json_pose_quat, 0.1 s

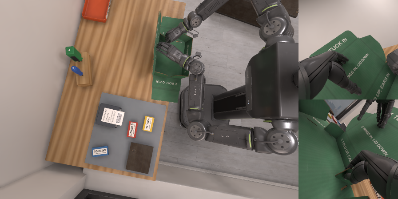R 459 -318 857, 39 6 -92, 69 64 33, 0, tips 7 27 104, 15 35 102, 5 39 50, -9 37 47, -18 35 43. L 484 -206 1003, 52 -34 -78, -65 43 -63, 80, tips 13 7 104, 18 -86 105, 4 -86 105, -10 -85 102, -23 -84 88. Base. Camera 564 171 1865, -1 -13 -99, -100 -6 2
{"right": {"position": [0.459, -0.318, 0.857], "rotation": [0.168, 0.410, 0.890, 0.110], "gripper": 0.000, "thumb": [0.007, 0.027, 0.104], "index": [0.015, 0.035, 0.102], "middle": [0.005, 0.039, 0.050], "ring": [-0.009, 0.037, 0.047], "little": [-0.018, 0.035, 0.043]}, "left": {"position": [0.484, -0.206, 1.003], "rotation": [0.159, -0.447, 0.830, -0.292], "gripper": 0.080, "thumb": [0.013, 0.007, 0.104], "index": [0.018, -0.086, 0.105], "middle": [0.004, -0.086, 0.105], "ring": [-0.010, -0.085, 0.102], "little": [-0.023, -0.084, 0.088]}, "base": [0.000, 0.000, 0.000]}

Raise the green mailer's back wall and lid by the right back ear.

{"right": {"position": [0.459, -0.312, 0.846], "rotation": [0.153, 0.411, 0.892, 0.113], "thumb": [0.018, 0.067, 0.081], "index": [0.022, 0.007, 0.080], "middle": [0.005, 0.037, 0.054], "ring": [-0.009, 0.036, 0.047], "little": [-0.018, 0.035, 0.044]}, "left": {"position": [0.526, -0.214, 1.002], "rotation": [0.172, -0.450, 0.818, -0.313], "index": [0.018, -0.085, 0.105], "middle": [0.003, -0.085, 0.105], "ring": [-0.010, -0.086, 0.102], "little": [-0.024, -0.086, 0.088]}}
